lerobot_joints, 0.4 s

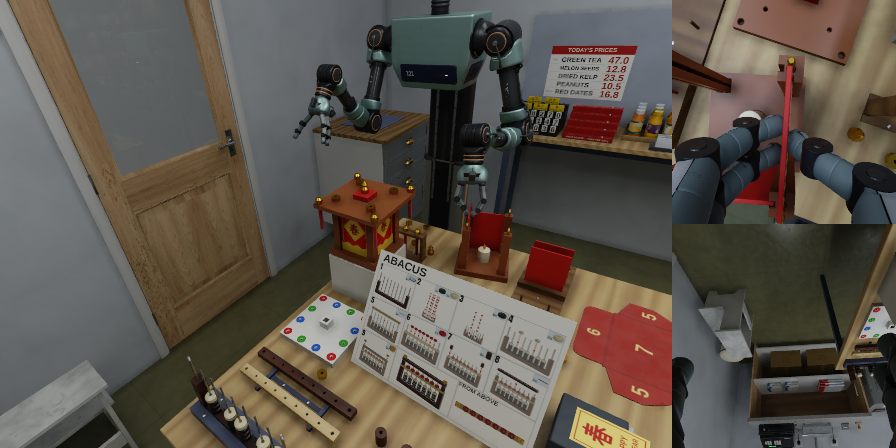R joints 16 0 126 0 -107 -90, 541 -239 378, 56 0 -83, 0 100 0, 126, tips 0 -75 146, 12 74 147, -12 74 147. L joints -6 17 117 6 -93 113, 443 335 194, 30 16 -94, 31 -95 -7, 0, tips 0 9 145, 12 -7 146, -12 -6 147. Torso joints 935. Base. Camera 1465 702 795, -63 -58 -52, -64 76 -8
{"right_j1.pos": 16.0, "right_j2.pos": 0.4, "right_j3.pos": 125.6, "right_j4.pos": 0.3, "right_j5.pos": -107.1, "right_j6.pos": -89.7, "right_grip.pos": 100, "right_thumb_x.pos": 0.0, "right_thumb_y.pos": -74.9, "right_thumb_z.pos": 145.6, "right_index_x.pos": 11.5, "right_index_y.pos": 73.7, "right_index_z.pos": 146.7, "right_middle_x.pos": -11.5, "right_middle_y.pos": 73.7, "right_middle_z.pos": 146.7, "left_j1.pos": -6.2, "left_j2.pos": 16.8, "left_j3.pos": 117.1, "left_j4.pos": 6.0, "left_j5.pos": -93.5, "left_j6.pos": 113.2, "left_grip.pos": 0, "left_thumb_x.pos": 0.0, "left_thumb_y.pos": 8.8, "left_thumb_z.pos": 144.7, "left_index_x.pos": 11.5, "left_index_y.pos": -6.5, "left_index_z.pos": 146.1, "left_middle_x.pos": -11.5, "left_middle_y.pos": -6.5, "left_middle_z.pos": 146.5, "t1.pos": 934.5, "forward.pos": 0.0, "left.pos": 0.0, "turn_left.pos": 0.0}

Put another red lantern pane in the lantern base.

{"right_j1.pos": 15.9, "right_j2.pos": 0.4, "right_j3.pos": 125.6, "right_j4.pos": 0.3, "right_j5.pos": -107.1, "right_j6.pos": -89.7, "right_grip.pos": 100, "right_thumb_x.pos": 0.0, "right_thumb_y.pos": -74.9, "right_thumb_z.pos": 145.6, "right_index_x.pos": 11.5, "right_index_y.pos": 73.6, "right_index_z.pos": 146.8, "right_middle_x.pos": -11.5, "right_middle_y.pos": 73.6, "right_middle_z.pos": 146.8, "left_j1.pos": -7.8, "left_j2.pos": 15.0, "left_j3.pos": 112.9, "left_j4.pos": 4.2, "left_j5.pos": -87.6, "left_j6.pos": 112.4, "left_grip.pos": 0, "left_thumb_x.pos": 0.0, "left_thumb_y.pos": -10.4, "left_thumb_z.pos": 134.5, "left_index_x.pos": 11.5, "left_index_y.pos": 7.2, "left_index_z.pos": 139.1, "left_middle_x.pos": -11.5, "left_middle_y.pos": 9.7, "left_middle_z.pos": 138.8, "t1.pos": 934.6, "forward.pos": 0.2, "left.pos": -0.2, "turn_left.pos": 0.0}
